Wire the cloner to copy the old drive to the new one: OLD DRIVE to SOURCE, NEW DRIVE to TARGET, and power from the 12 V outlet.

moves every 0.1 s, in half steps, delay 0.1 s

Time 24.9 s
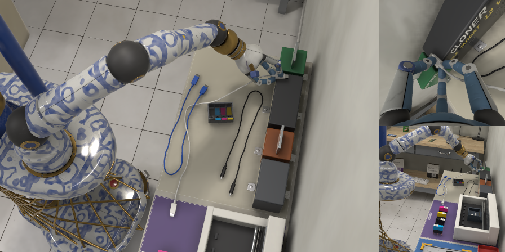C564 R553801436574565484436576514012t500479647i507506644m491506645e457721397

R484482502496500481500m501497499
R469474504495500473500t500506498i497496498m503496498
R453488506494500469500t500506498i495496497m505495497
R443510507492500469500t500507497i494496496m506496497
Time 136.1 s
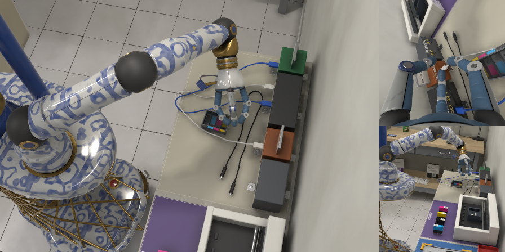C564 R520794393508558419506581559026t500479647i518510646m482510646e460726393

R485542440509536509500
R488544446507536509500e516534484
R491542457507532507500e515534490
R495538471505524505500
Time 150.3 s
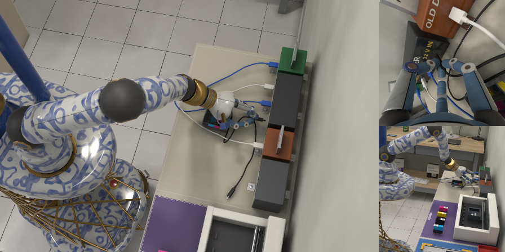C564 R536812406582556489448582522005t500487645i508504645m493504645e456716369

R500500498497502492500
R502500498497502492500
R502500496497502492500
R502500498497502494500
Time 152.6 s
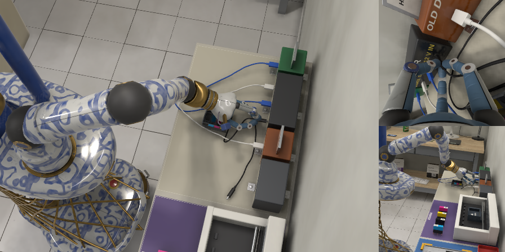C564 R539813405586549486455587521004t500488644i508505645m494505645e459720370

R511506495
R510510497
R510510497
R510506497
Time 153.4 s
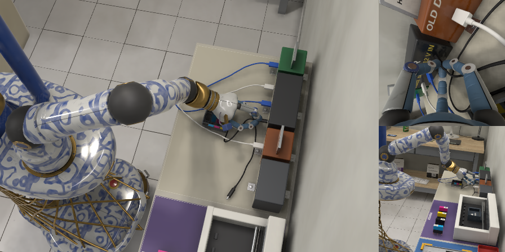C564 R540814405586549486455587521004t500489644i507506645m493506645e460721370

R508504497
hold
R508504497
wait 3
R504504499t500514493i479487485m521486484
R498502500t500510495i485490490m515489489
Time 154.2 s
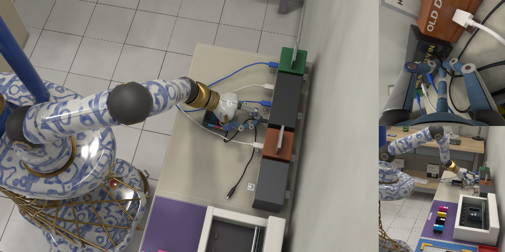C564 R540813405586549486455587521004t500489644i507506645m493506645e459721370

R496502500t500507497i488492493m512491492
R496500501t500505498i491494495m509493494
R496500501t500504499i493496496m507495496
Rt500503499i494497497m506496497
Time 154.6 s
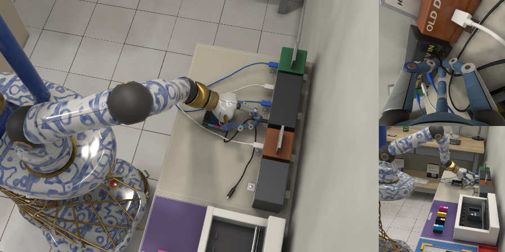C564 R539813405586549486455587521005t500487645i509504645m493505645e459721370

Ri495498497m505497497
Rt500503499i495498498
Rm504497498
Rt500503499i496498498m504498498
hold
Ri496499498m504498498
Rt500503499m503498498
R498500500t500500499i500501499m499500499
Rt500494500i507505500m492505500
Rt500490501i512508501m487507501
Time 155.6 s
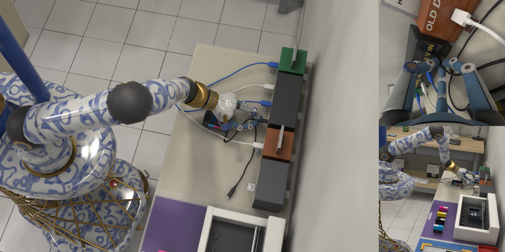C564 R539814405586549486454586521008t500485646i509504646m491505646e459721370

Rt500491501i512508501m488507501
Ri510506501
Ri507504500
hold
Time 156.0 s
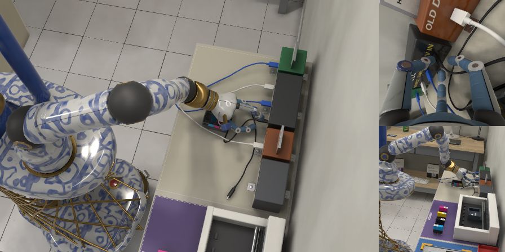C564 R539814405586549486454586521032t500475647i521512646m480512647e459721370

Ri503502500
hold
R498500500i500501501
R496500501
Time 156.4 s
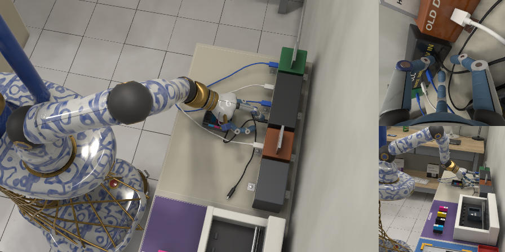C564 R539814405586549486454586521036t500475647i525514646m478512647e459720370

R494498501i499500501
R496494501i499499500
R496490500i498499500
R496478500
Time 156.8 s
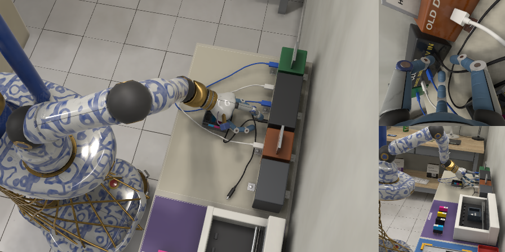C564 R538813405586549486454586521036t500475647i523514647m478512647e459720370

R494466499
R492458501500506500500
R492452499502516502500t500503500i497498500m503499500
R493452495501526504500t500503499i496497498m503498499
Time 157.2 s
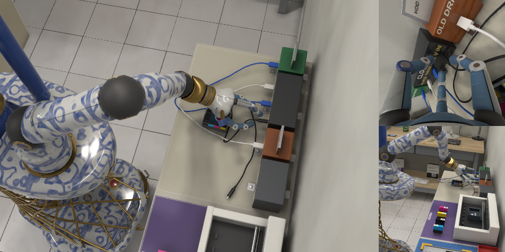C564 R537806405586549484455586523035t500475647i522513647m478512647e456715371

R489454489501536504500t500504499i495497498m505497498e485480522
R486460484501540504500t500501499i498499499m501499499e492488519
R485466474501540504500t500503499i496498499m503498499
R486476466501540506500t500501501i500500501m500500501
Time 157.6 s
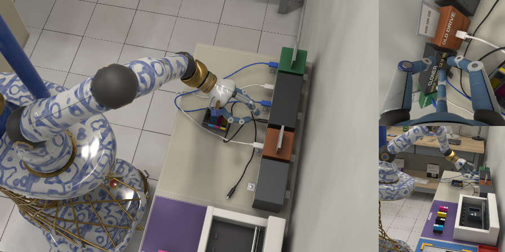C564 R534797402577552464459584535026t500478646i518510646m482510645e452710375

R485486460501542506500t500501500i499499500m502499500
R487494458501542504500t500502500i498499500m502499500
R487500456501540504500t500499501i501501501m499501501
R487504456501540504500t500499501
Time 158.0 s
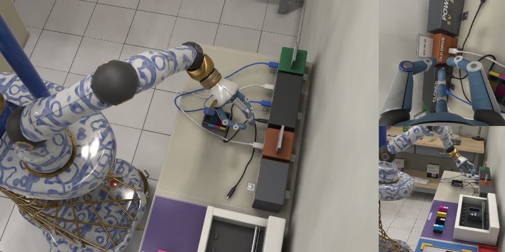C564 R530795393562556445468582547022t500480646i516509646m484509646e452710377

R489506456501540504500i502501501
R491508457501540506500
R489510454503542506500e521530494
R489512454503542504500
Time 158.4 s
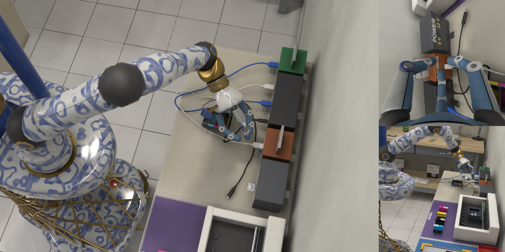C564 R527796384542559431480580556026t500479647i518510647m482511647e455714378

R491512455501540504500
R491514457501540504500
R491516457501540506500
R491518457501540506500
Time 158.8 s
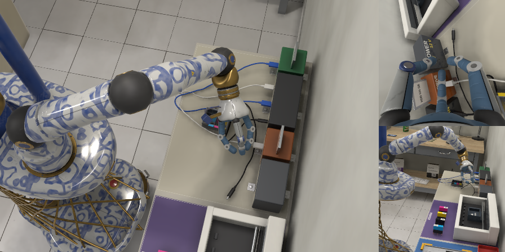C564 R525800374518562424495578562026t500479647i518510647m482511647e459720377

R493520457501540504500
R493520459501540504500
R493522461501538504500
R494522467501534504500
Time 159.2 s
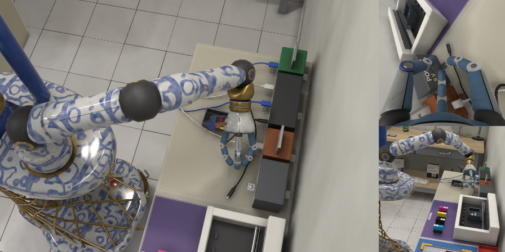C564 R522804365493564423510577563026t500479647i518510647m482511647e464729376

R495520475501528504500
R498514486500516502500
R499508494500506500500
hold
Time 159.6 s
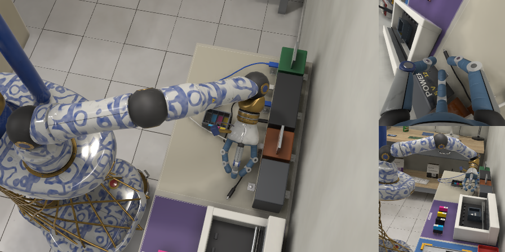C564 R521808361478564426518577561026t500479647i518510647m482511647e467737375

R500500498500500500500
R500500500
hold
hold
hold
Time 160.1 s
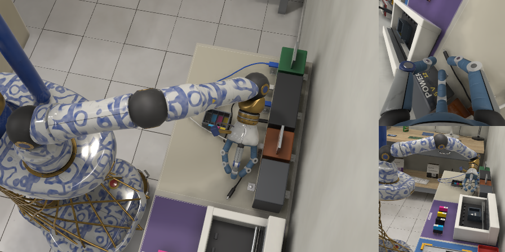C564 R521808361478564426518577561026t500479647i518510647m482511647e467737375

R499502492
R496506481500502500500e500502482
R494514467
R493522461500504500500
R494532463
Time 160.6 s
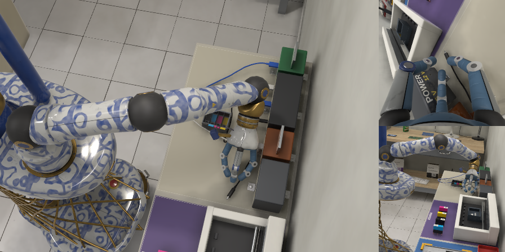C564 R520809357478564427519577561026t500479647i518510647m482511647e467737372

R496538469502502500500
R496538479
R497532490500502500500
R499522496
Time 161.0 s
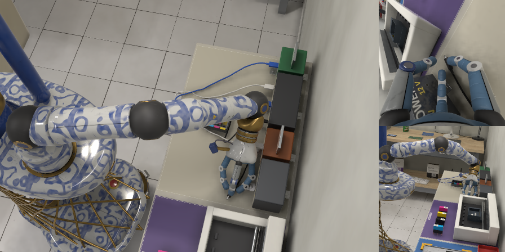C564 R519817351476564427520576561026t500479647i518510647m482511647e468740369

R500512498t500503500i497498500m503498500
R500506500t500506500i495497500m507496500
R500508500m504498500
Rt500506500i495498500m505499500
